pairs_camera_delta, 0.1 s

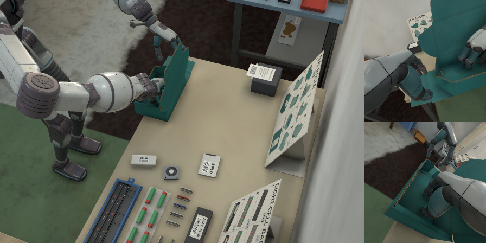R -96 -87 1975, 18 62 76, 34 -76 55, 34, tips 22 30 154, 30 89 156, 6 81 155. L -61 -295 2076, 12 84 53, -93 -9 35, 60, tips 22 -17 154, 30 -94 155, 6 -101 155. Base. Camera 2352, -3 -61 -79

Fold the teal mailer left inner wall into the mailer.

R: position x=-1 y=+4 z=+5 rotation rx=-0.3 ry=+0.0 rz=+0.1 grip=-3 thumb thumb_x=-1 thumb_y=+4 thumb_z=-1 index index_x=+0 index_y=+1 index_z=+0 middle middle_x=+0 middle_y=+0 middle_z=+0 | L: position x=+0 y=+1 z=+2 rotation rx=+0.5 ry=-0.1 rz=+0.0 grip=-9 thumb thumb_x=+0 thumb_y=-8 thumb_z=-1 index index_x=+0 index_y=+5 index_z=-1 middle middle_x=+0 middle_y=+3 middle_z=-1 | base forward=+0 left=+0 turn_left=+0.0
